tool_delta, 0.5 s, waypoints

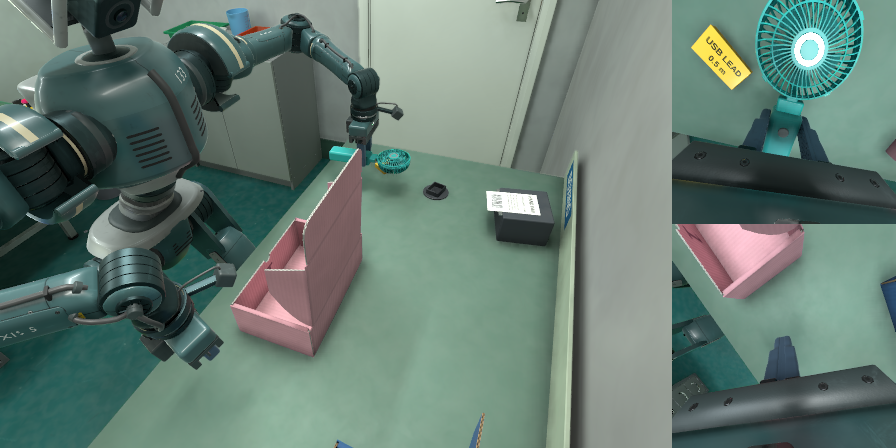R -224 521 315, 9 98 18, 74 6 -67, 0. L 44 580 929, 0 100 1, -37 1 -93, 38. Base. Camera 676, -4 66 75, 100 6 0

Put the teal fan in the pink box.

R500500500500500500501 L469575483500500555462 B500500500
